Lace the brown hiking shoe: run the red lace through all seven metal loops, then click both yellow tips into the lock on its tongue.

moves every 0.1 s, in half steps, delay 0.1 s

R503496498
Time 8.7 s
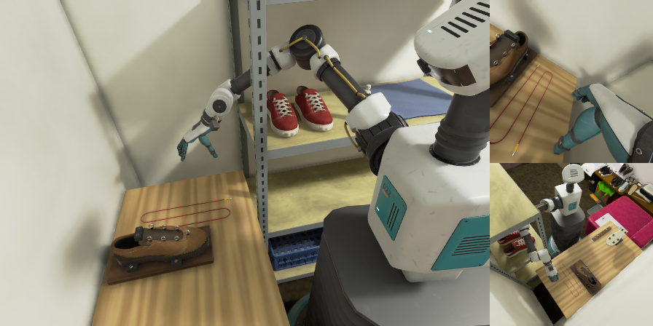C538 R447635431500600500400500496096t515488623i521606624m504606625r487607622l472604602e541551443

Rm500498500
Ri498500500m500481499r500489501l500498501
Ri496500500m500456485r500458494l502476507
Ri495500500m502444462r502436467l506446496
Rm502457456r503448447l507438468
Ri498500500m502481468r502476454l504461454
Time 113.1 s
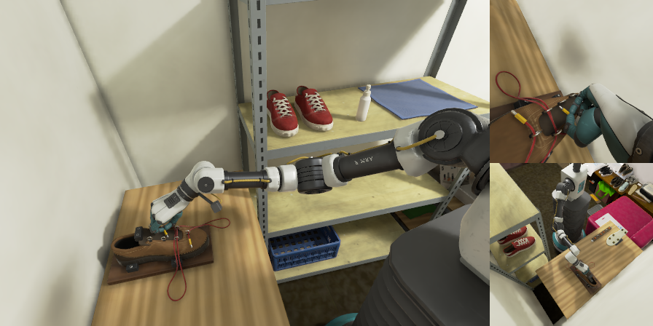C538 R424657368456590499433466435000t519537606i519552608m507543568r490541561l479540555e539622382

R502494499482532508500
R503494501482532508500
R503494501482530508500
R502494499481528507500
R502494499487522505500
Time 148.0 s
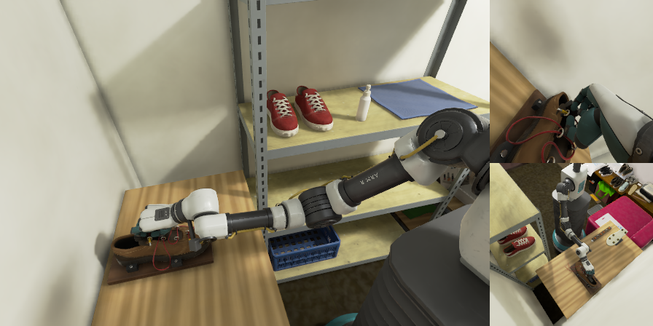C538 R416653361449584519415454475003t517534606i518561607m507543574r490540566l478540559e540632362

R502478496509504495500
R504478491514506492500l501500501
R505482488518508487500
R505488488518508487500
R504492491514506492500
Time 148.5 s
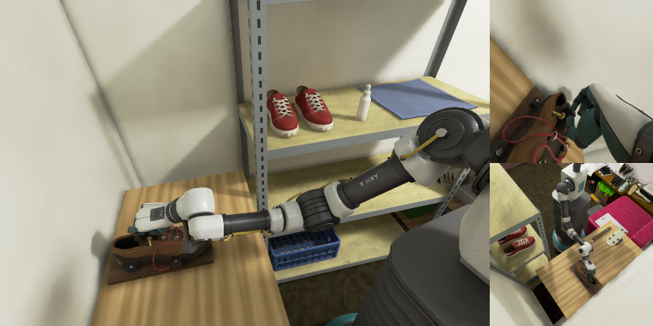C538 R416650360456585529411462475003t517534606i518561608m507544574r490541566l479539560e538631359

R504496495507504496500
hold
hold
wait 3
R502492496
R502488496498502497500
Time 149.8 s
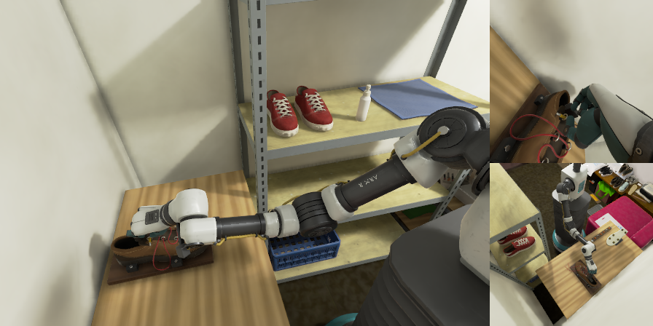C538 R417651358466589531406472479003t517534606i518561608m507544574r490541566l479539560e534629354

R503516498497502495500
R502506499
R503502501
R502496499500500500500
hold
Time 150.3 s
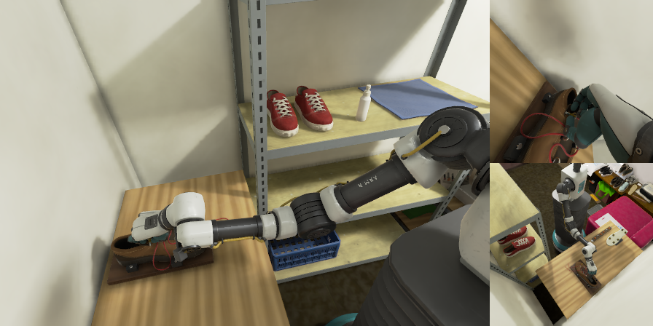C538 R417655357471591529405476481003t517534606i518561608m507544574r490541566l479539560e533628352

Rt500504500i500495500
hold
Rt500504500
Ri501495500
Ri501495500
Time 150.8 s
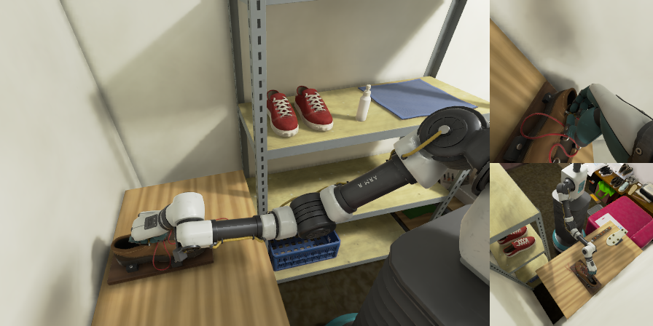C538 R417655357471591529405476481000t517537606i519556608m507544574r490541566l479539560e533628352

Rt500502500
Rt500499499i500499499
Rt500502498i500498498m500500498r500500498l500500498
Ri500497497m500500497r500500497
R504498495t501504498i501496498m500500497l501500497
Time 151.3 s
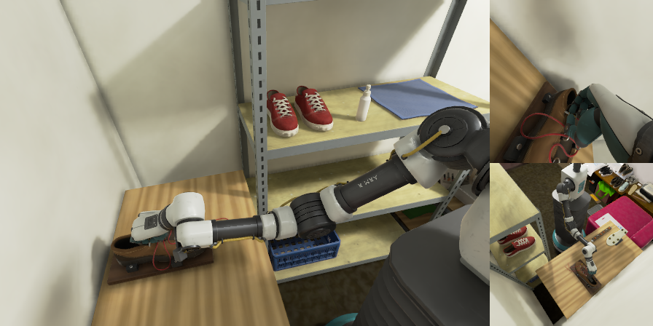C538 R417655357471591529405476481000t518537606i519553608m507544574r490541566l479539560e533628352

R504500491t500502499i500497499m500500497r500500497
R505504485506498503500m500500497r500500497l500500498
R506506483515496505500i500498499m500500497l500500498
R508510482524494509500r500501498l500501498
R506512483531492514500
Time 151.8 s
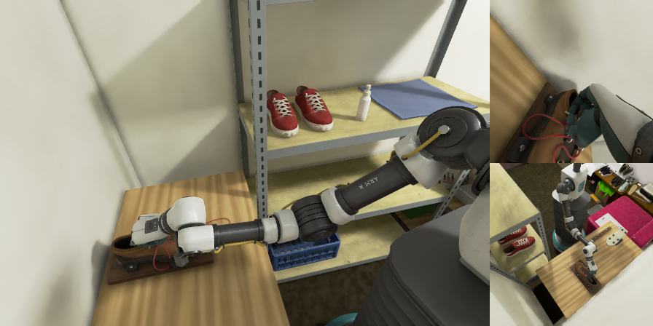C538 R418657355470590532405476479000t518537606i519553608m507544569r490540561l479539556e534629350

R505516485537490515500
R506516487537490515500
R506510490531492514500
R505508493522494510500t500501500
R501500495513496506500i500499500
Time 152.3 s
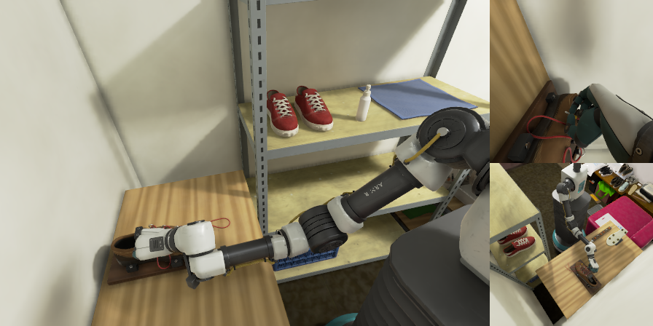C538 R418660353457573553410473465000t517537606i519553608m507544568r490541560l479540555e539634346

R502498496t500499500i500501500
Rt500497500i500503500
Rt500495501i499505500
Rt500497500i499506500m500500502r500500501l500500501
Rt500499500r500499503l500500502
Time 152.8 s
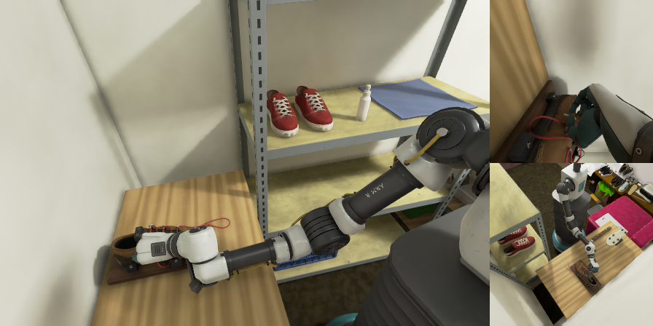C538 R418660352454569556412473462000t517535606i519556608m507544568r490541560l479540555e539634345

Rm500501503r500499504
Rm500500502r500499504l500500502
R502490503496500498500m499500502r500500502l500500502
R502484508494498497500m499500502r500500502
R502474511488496495500m500500502
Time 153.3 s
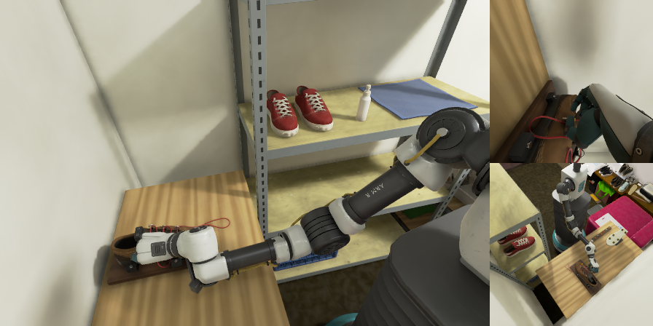C538 R418660352455570555412473462003t517534606i518560608m507544571r490540565l478540557e539634345

R503472512484496493500m500500502l500499501
R502472511485496495500m500500502
R502478508488496495500
Rl501499501
hold
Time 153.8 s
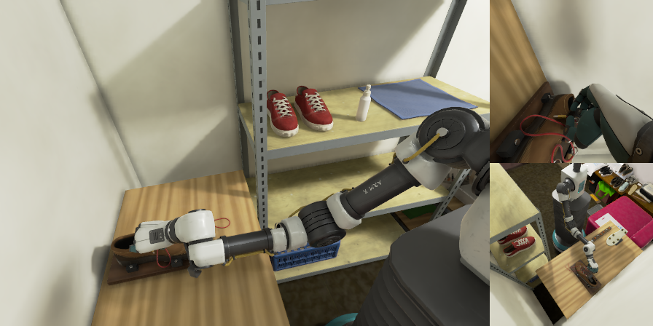C538 R418656355456577546412473462003t517534606i518560608m506544574r490540566l478539559e538633350

hold
hold
hold
hold
R499498503498506497500
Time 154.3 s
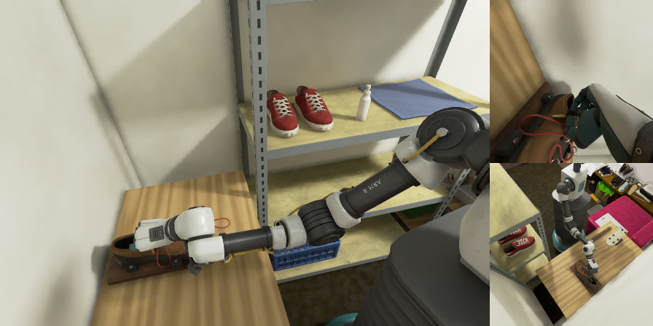C538 R418655355457578545412473462003t517534606i518560608m506544574r490540566l479539560e538633350

R497502506495512496500
R495506507493516492500
R496508509493518492500
R497504506494512494500
hold
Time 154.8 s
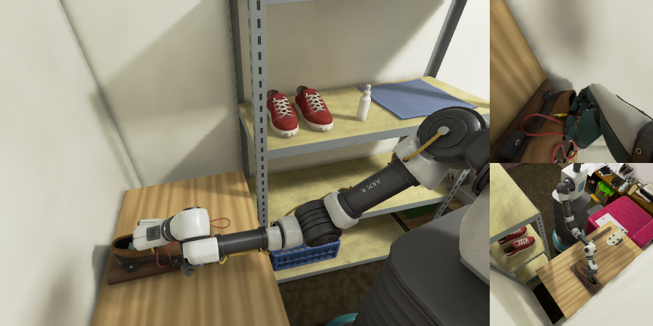C538 R417657357464582546407476471003t517534606i518560608m506544574r490540566l479539560e535631348

R503496501500502500500
hold
Rt500504500i501494499
hold
hold
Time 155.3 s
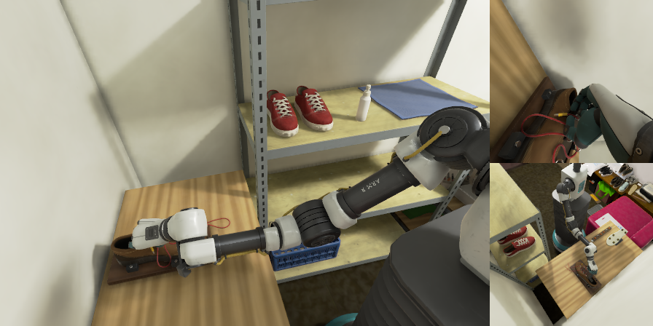C538 R417658357467582546406476475002t517534606i518559608m506544574r490540566l479539560e534630348

Rt500502500i500495500
Rt500502500i500496500
Ri501496500
Rt500504500i501495499
hold
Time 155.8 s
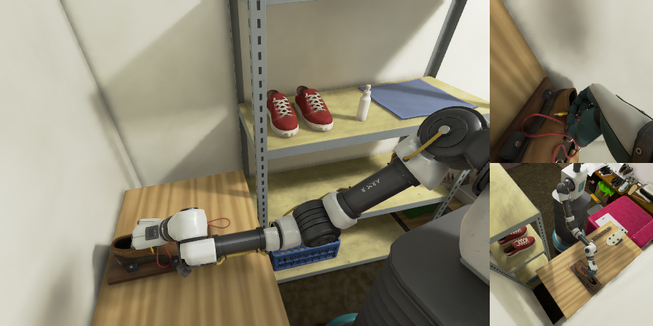C538 R417657357467582546406476474000t518538607i519553608m506544574r490540566l479539560e534630348

Rt500505500
Rt500503498i500497498
Rt500505497i501495496m500500497r500500497l500500498
Ri501494496
Rm500500497r500500497l501500497
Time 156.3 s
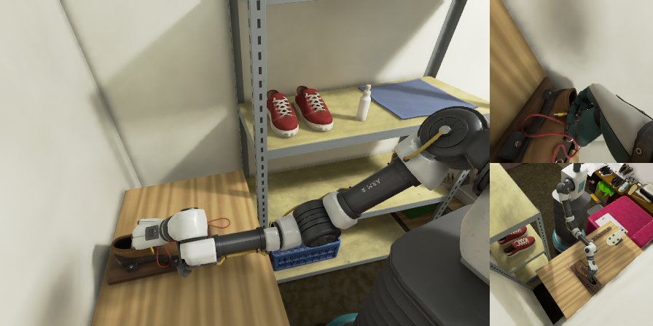C538 R417657357467582546406476474000t518538607i519552609m506544574r490540566l479539559e534630348

Rm500500497r500500497l501501497
Rm500500497r500500497
Rm500500497r500500497l500500498
Rm500500497r500500497l500500498
Rm500500497r500501498
R502492496m500500497l500501498
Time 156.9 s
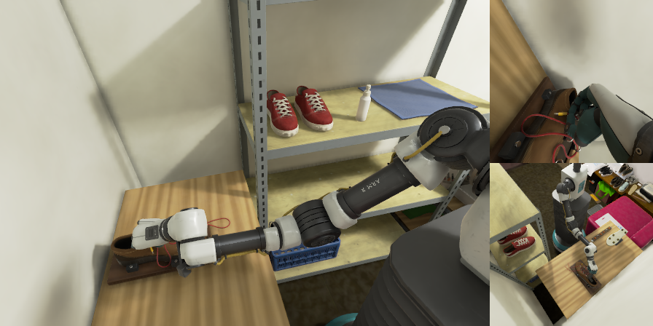C538 R417657357467582546406476474000t518538607i519551608m506544568r491540560l479539554e534630348

R503486494m500501498r499501499
R502474483r499501499l500501499
R502466476t500504498i501496498r499501499
R501466474t500503498m500499502r500501500l500500501
R502474480r500500501
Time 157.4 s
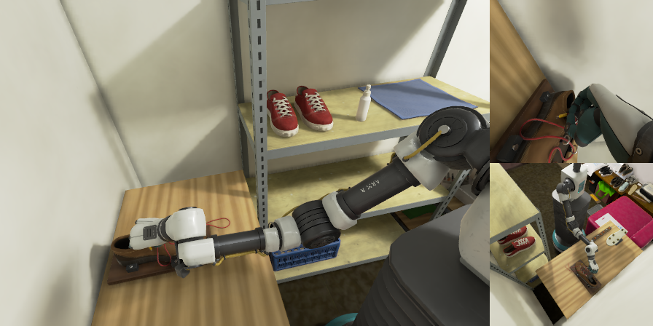C538 R417654355467582546406476474000t518538607i519551608m506545565r490541558l479541553e534629346

R502484487m500499502r500500502l500500502
Rm500500502
hold
hold
hold
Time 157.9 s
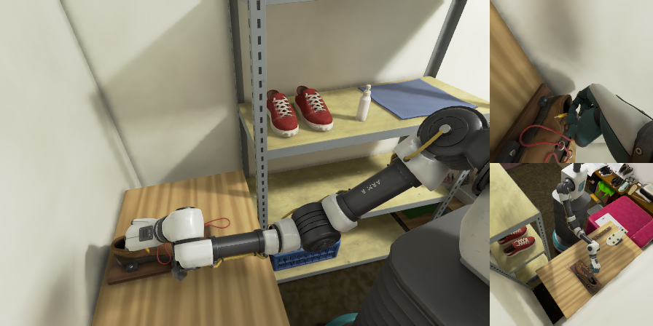C538 R416651352467582546406476474000t518538607i520551608m506544568r490541560l478541554e533629344

hold
R505494493497500499500
R509492483495498499500
R517488469491496496500
R521484457487496494500
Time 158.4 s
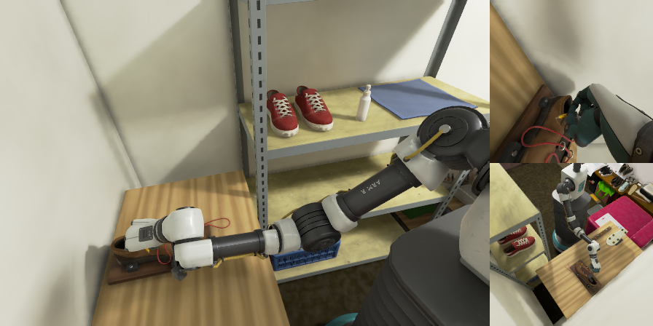C538 R417651351467583544406476475000t518538607i520551608m506544568r490541560l478541555e533629344

R527480440483496491500
R532478428480494489500
R537476420477494488500
R537476418475492489500
R536476419475494489500
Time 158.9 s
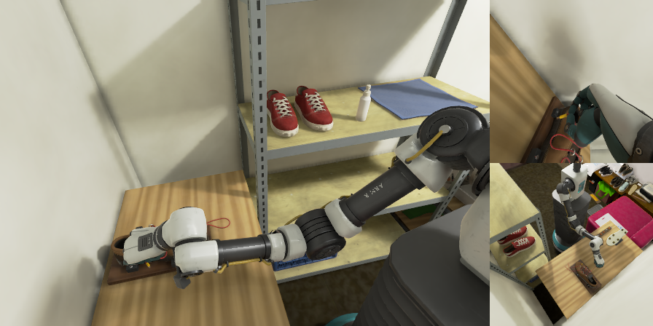C538 R423647336472591530406479474000t518538607i520551608m506544568r490541560l478541555e535630339

R534478424477494488500
R530480436481494491500
R524482454484496493500
R514484480490502494500
R504486511496508498500
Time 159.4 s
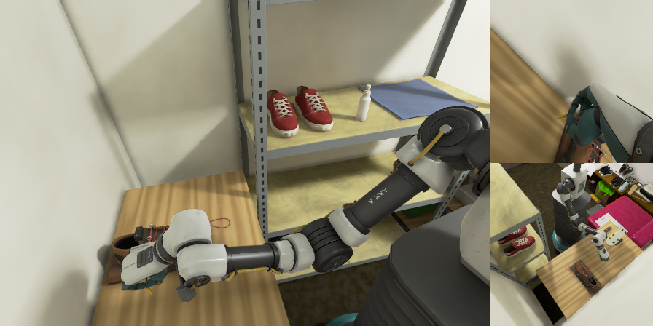C538 R431644318478597512406482472000t518538607i520551608m506544568r490541560l478541555e536631333

R494488545500514500500
R488488570504520502500
R482486592506528503500
R480484604506532503500
R478482613507532505500
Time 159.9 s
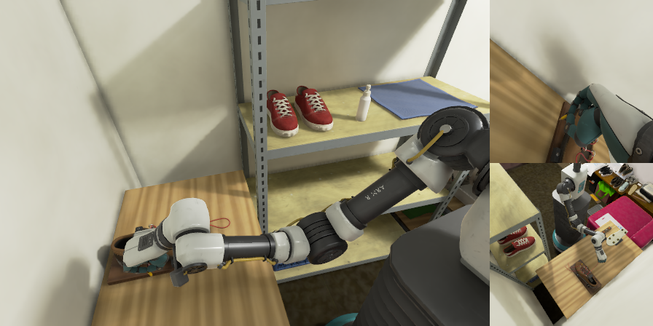C538 R429641330480597515403482486000t518538607i520551608m506544568r490541560l478541555e534630338

R478482613509532504500
R474484606508532502500
R471488593508528502500
R467492575507522500500
R464496558506516499500
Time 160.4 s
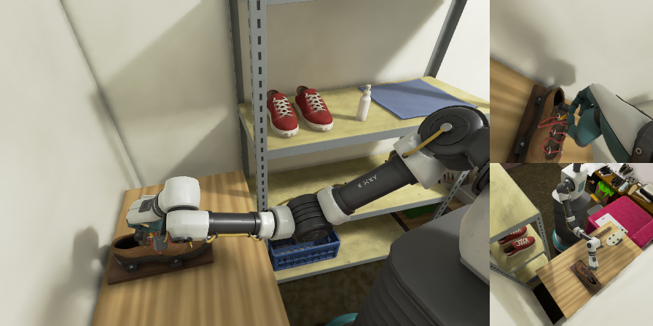C538 R422638357483595525403480510000t518538607i520551608m506544568r490541560l478541555e529624349

R458500536503510498500
R457504518503506498500
R462506506
R469504499501500497500t500504498
R478502499
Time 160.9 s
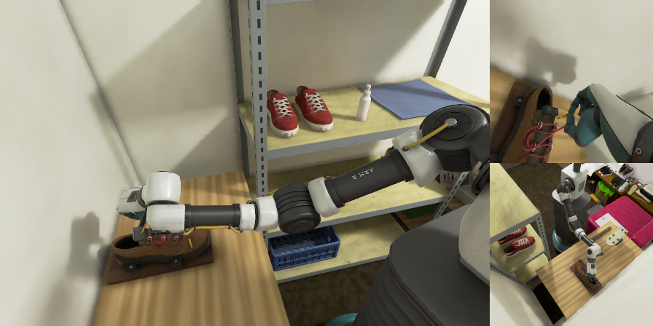C538 R412640366488595530403482518000t518538607i520551608m506544568r490541560l478541555e520614347

R487498498502500499500
hold
hold
hold
hold
